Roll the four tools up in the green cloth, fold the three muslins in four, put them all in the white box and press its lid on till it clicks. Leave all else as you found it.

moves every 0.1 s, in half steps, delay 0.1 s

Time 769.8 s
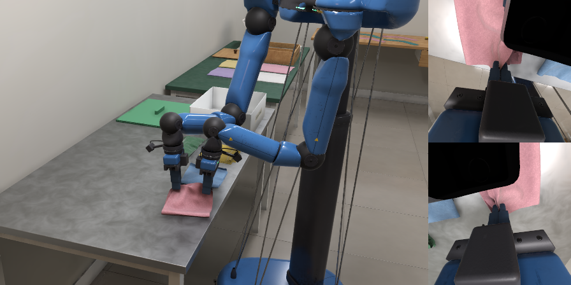C523 R478693600510599495480497402004e526646661 L503694594493600499519503598006e585652587

R499530497501504498500 L500528496
R499538497500504496500 L499532497499502497500
R498538496500504496500 L499532497499502494500
R498528496 L499526497498500496500
R498518499499502497500 L501516498497498498504
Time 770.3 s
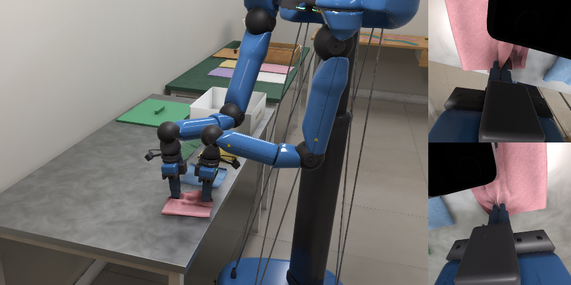C523 R477702599513599495477498403004e525646660 L503701593496600497520503598006e585652587

R500508500 L502508501
R502502501499500497500 L502502504498498499512
R502502501 L501500506497498498500
L500500507497498498525
L501500510498498499500
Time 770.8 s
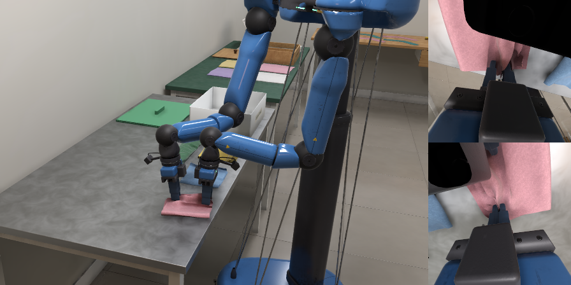C523 R477704599514599495477498403004e524645660 L503703594497600495518506598025e584652587

L503498514498496499512
L506498518498496499500
L504500519498496499513
L502500515
L501500510
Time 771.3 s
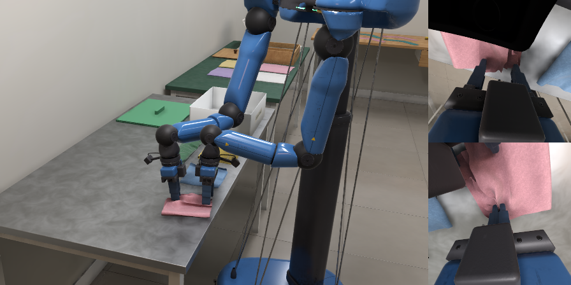C523 R477704599514599495477498403004e524645660 L504703599499600493515507599056e584652588

hold
hold
hold
R499500502499494497500 L497498508500494500500
R500500504499488497500 L494498517500490500504
R500500504499488497500 L493500519500490500500
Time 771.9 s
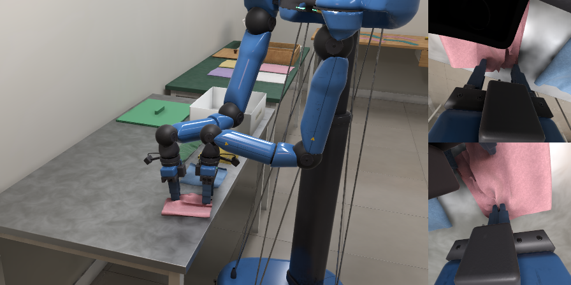C523 R477704599515599495477498403004e523645660 L504703600499600493514507599056e583652588

R500500504499490497500 L495500516502492501500
L496498510
R500498500
hold
hold
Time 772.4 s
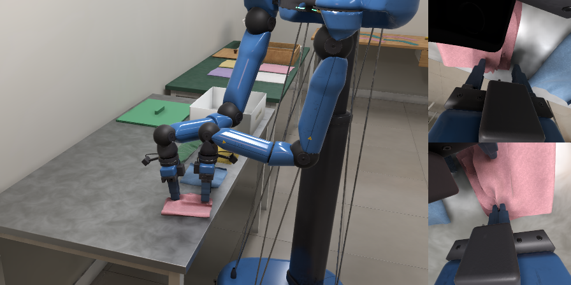C523 R477704600517598496485498401004e523645660 L503703603499600493507507600060e581652589

hold
hold
R500500500 L500508500497496501500
L498514499494496501500
L498510499
hold
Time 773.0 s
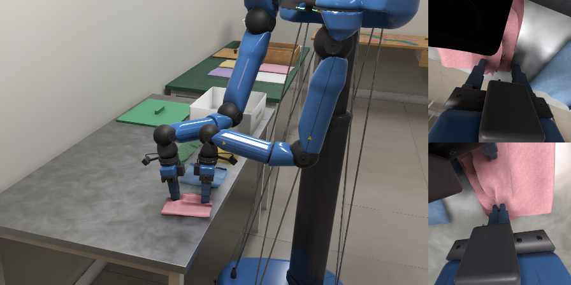C523 R477704600517598496485498401004e523645660 L503705603498600491506509599060e581652589

L499502502500498500500
hold
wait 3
L498504499
hold
hold
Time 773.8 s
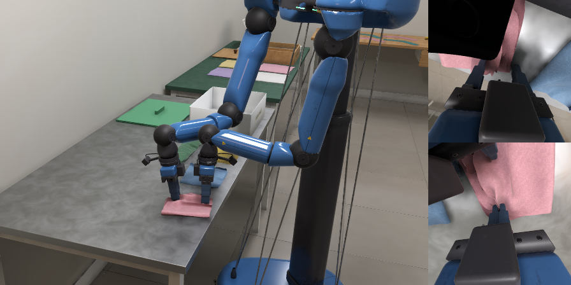C523 R477703600517598496485498401004e523645660 L503705603499600491505509599060e581651589

hold
R501500503 L499504502499500502491
R501500506 L499504502499500502483
R500500507
R500500507 L498504499500500500474
R500500507
R500502507 L499504497497498501490
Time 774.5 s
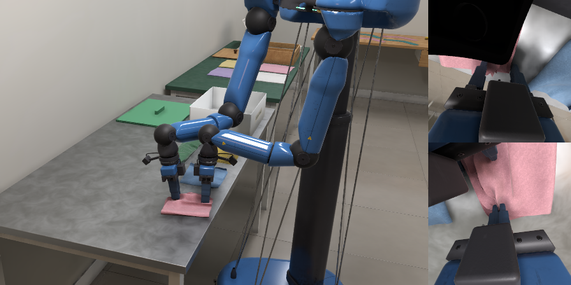C523 R477703601517598495485498401004e523646661 L503705604499600492506508600046e581652589

R500500507 L501504498497498501490
R501500506 L501504498500500500490
R501500506 L501504498500500500490
R500500507 L500504500500500500490
R502500508 L500504500499500502490
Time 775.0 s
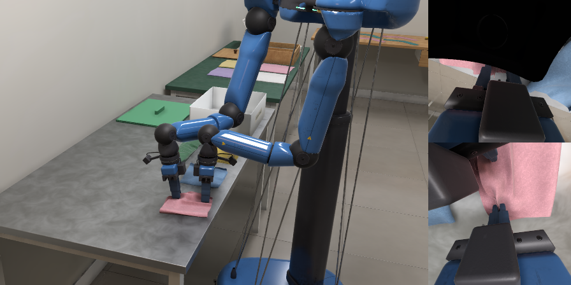C523 R477704603517598496485498401004e524646662 L503705603499600492505509600036e581651589

R502500508 L499504497497500501490
L501504498498500499490
L501504498500500500490
L501504498500500500490
L501504498500500500490
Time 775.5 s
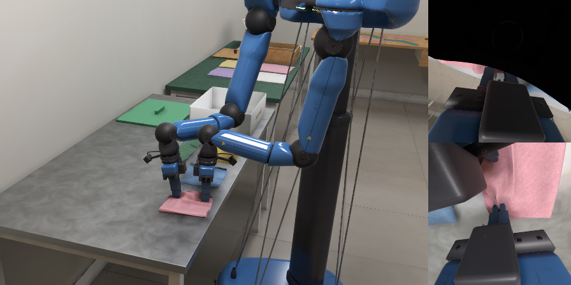C523 R478704605517598495485498401004e525647663 L502705604498600491505509599020e581651589

L500504500500500500492
L501504498500500500493
L502504501500500500495
L502504501
hold
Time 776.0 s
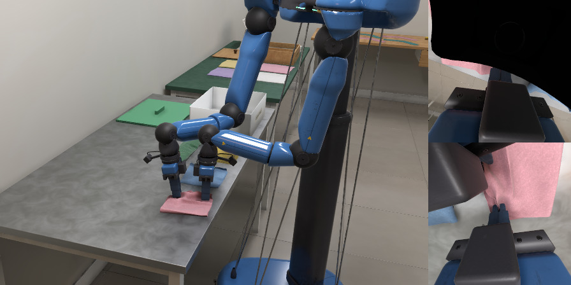C523 R478703605517598496485498401004e525647663 L502705603498600491505509599006e581651589

hold
hold
hold
hold
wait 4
R499492497 L501496494502502501500
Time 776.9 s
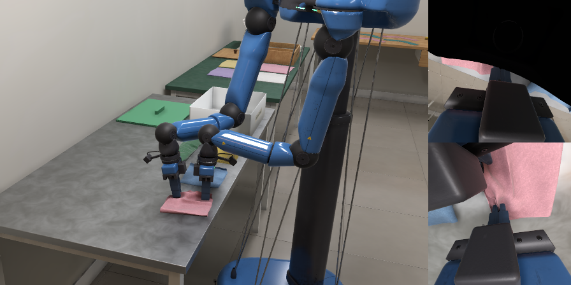C523 R478703605517598496485498401004e525647663 L502705603498600491505509599004e581652589

R499482494498500503500 L502484489502504501500
R499474490497500505500 L500472486502506504500
R499472490497500505500 L499466483503508507500
R499470490497500505500 L500466481503508507500
R499470490497500505500 L500468481501508506500
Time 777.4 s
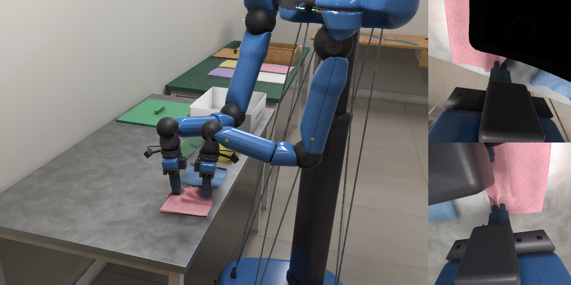C523 R477698602514599493485495401004e525647663 L502699600494600493510507599004e583652588

R498478492 L499474487501506503500
R499486494499500502500 L498484492501504503500
R499492497 L500492496
L501498498
hold
